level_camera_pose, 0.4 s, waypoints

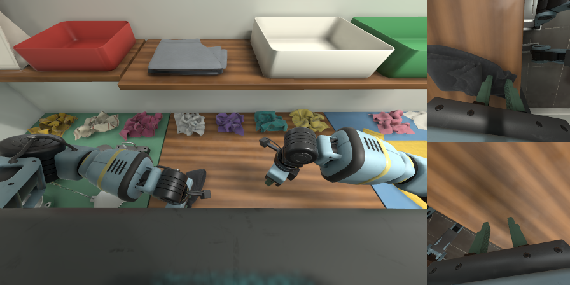R 209 497 197, -1 100 0, 64 0 77, 36. L -105 565 134, 2 100 6, -28 7 -96, 26. Base. Head 0 54. Camera 1362, 0 81 58, 100 0 0
R552624299499600500564500577036 L474641283502600506472507404026 B500500500 E500500

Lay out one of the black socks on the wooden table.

R552624299500600500563500577036 L474642285501600506472506404013
